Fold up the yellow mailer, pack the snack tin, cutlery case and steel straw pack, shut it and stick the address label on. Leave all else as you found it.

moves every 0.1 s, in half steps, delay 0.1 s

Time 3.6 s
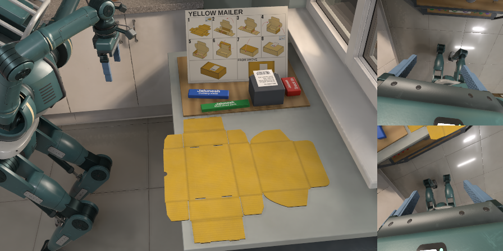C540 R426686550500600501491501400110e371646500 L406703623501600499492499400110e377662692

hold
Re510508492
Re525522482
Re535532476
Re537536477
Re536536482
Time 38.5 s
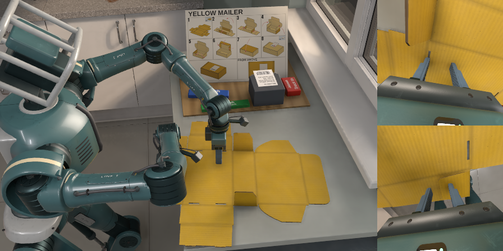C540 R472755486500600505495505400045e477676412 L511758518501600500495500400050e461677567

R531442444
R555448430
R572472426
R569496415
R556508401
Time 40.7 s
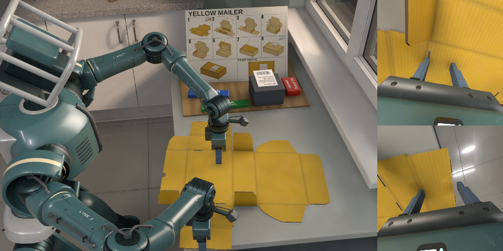C540 R495759435501600506495506400080e459680370 L511758518501600500495500400050e461677567

hold
R500504516
R499504530499502502500
R497504528
R500502519500502500500
R500494516
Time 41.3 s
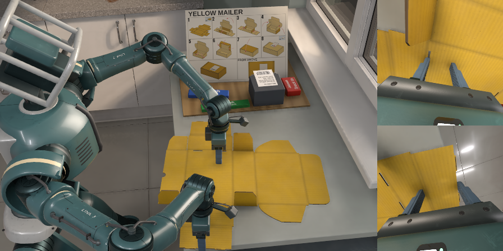C540 R495759438500600504494504400081e461680373 L511758518501600500495500400050e461677567

R501480517 L497528498
R503466518
R503458518e497478501
R505452524e498474503
R504446528e500474507
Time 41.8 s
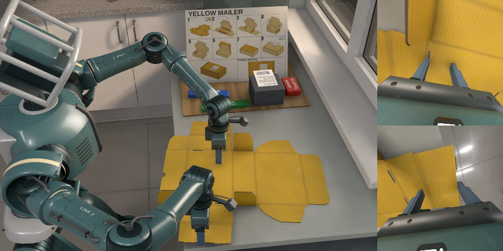C540 R494752439500600503494503400082e461677373 L511758518501600500495500400050e461677567

R506444534
R506444534
R505448535
R505450538
R506454541
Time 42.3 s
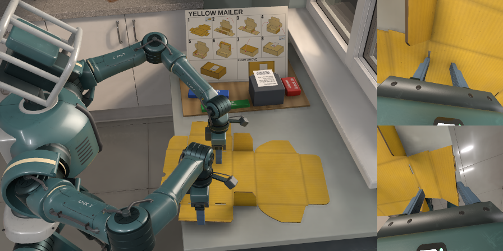C540 R495737446500600504494504400081e462670377 L511758518501600500495500400050e461677567

R499458541503500499486
R459474529
R414492516e482482483
R393502509502502501500e478482478
R399504514503510499500e485484486
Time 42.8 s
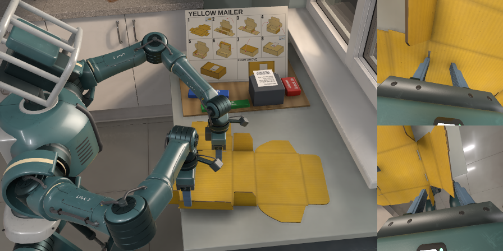C540 R480730453501600505494505400067e461664378 L511758518501600500495500400050e461678567

R428508532509536493500e497484505
R456510546513564487500
R476510556516578484500
R485510561516582484500
R488512560516584484500
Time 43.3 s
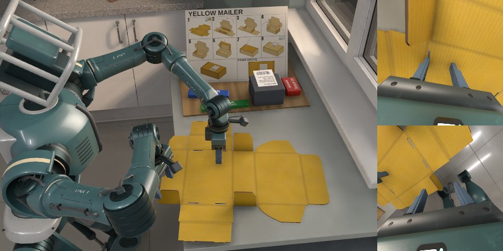C540 R467732463515598510451516414066e462660382 L511758518501600500495500400050e461677567

R489512558516582484500e527470592
R491518558517582482500e526476606
R496524554517582482500e523488611
R503532550518582485500e520504612
R507542546516578484500
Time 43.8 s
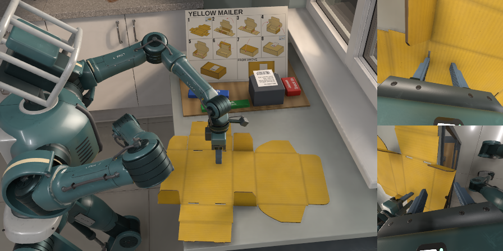C540 R464737479538593503409537480066e470655414 L511758518501600500495500400050e461678567

R511562548511554490500
R512580547506526494500
R512584530
R510576511
R508550502
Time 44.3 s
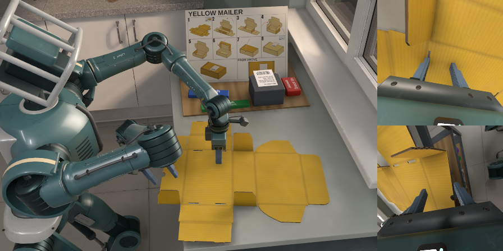C540 R466754488543590497410543505066e474665432 L511758518501600500495500400050e461677567

R504522500502500501500
hold
R503502499
hold
hold
R518502497 L497530498
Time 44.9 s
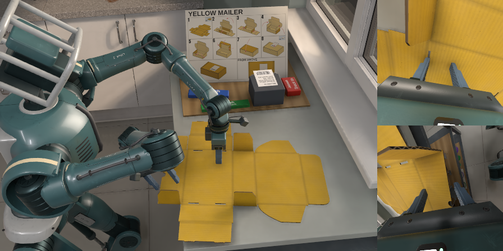C540 R467759488543590497410543505066e475669433 L511758518501600500495500400050e461677567

R531500495 L497534498
R526488495e498484485
R515476498501502503500
R518464501501502505500 L496534500
R522460502505500512500
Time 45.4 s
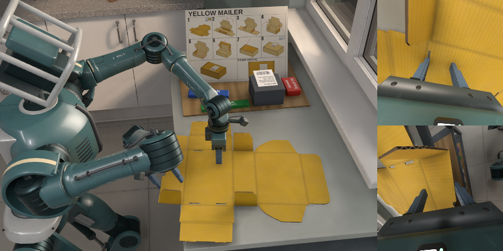C540 R470756487542591497409542506067e474667430 L512758518501600500496500400050e461678567

R530462501509500519500
R535466500513500526500
R542472499514500531500
R547484500514500531500
R548506501512498530500
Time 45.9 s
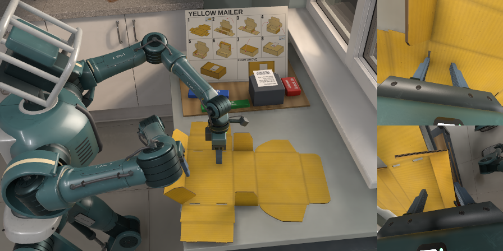C540 R477746486519598506402519507067e474667412 L512758518501600500497500400050e461678567

R548530498510498527500
R543546498506498522500
R536552498502500513500
R526550499500500507500
R519546500
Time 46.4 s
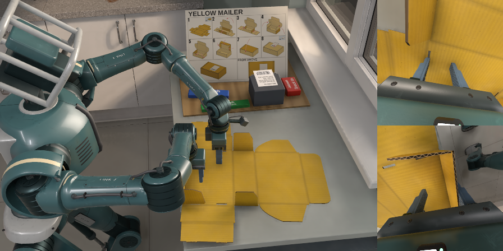C540 R485753486500599512400499506067e476676409 L512758518501600500497500400050e461678567

R512544500
R507542500 L496526500499500502540
R505536499 L501488503499498502540
L505446503498488503540
L514420504500458500532e489452503
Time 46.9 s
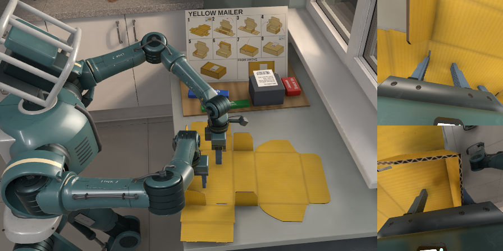C540 R487759486502599512400501507065e477680409 L511758518500600500497500400060e461677567

L511428504502430501500e490450497
L517444507501416503500e495464492
L524452510499412502500e496470491
L537464515500412500500
L551476521500412500500
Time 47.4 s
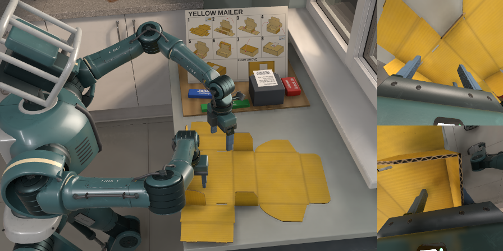C540 R487759486502599512400502507065e477679410 L514739519500600499554499416092e459667567

L558488523502412501500
L558498523502414501500
L557516522500424500500
L552538522500438500500
L538564513500464500500
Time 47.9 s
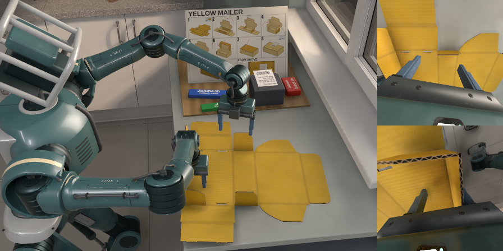C540 R487759486503599512400502507065e477679410 L527736525500600500598500478092e462668559

L521578503500486500500
L511560502
L507530500
hold
hold
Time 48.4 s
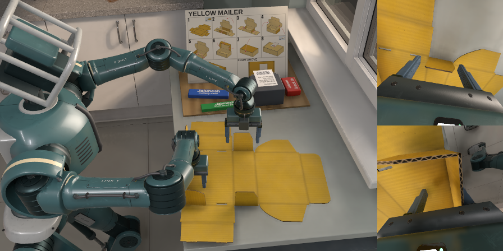C540 R487759486503599512400502507065e477679410 L532749527500600499600500495092e465677555

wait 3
L504506500
hold
hold
R505534499501498510488
R507534500
R504534498 L496506502
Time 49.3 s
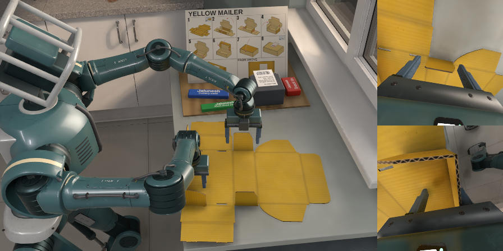C540 R488759486502599512400502507060e477679410 L532749526501600500600499494092e465678555

R505534499 L485504505500498500500e494482518
L483494506
R505534499501500510504 L482482503499498502500
L476480502
L467478501501500503497
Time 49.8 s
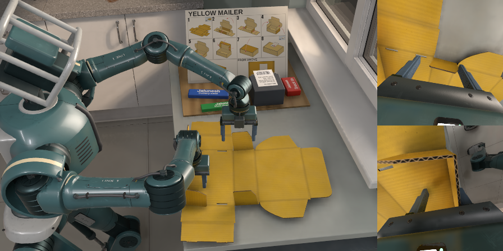C540 R488759486502599512400501506059e477679410 L528745527502600499600498496093e462672561

R504534498 L457482502
L450488503500500507491
L448496502
L448504502498500508490
L448512502490502508500
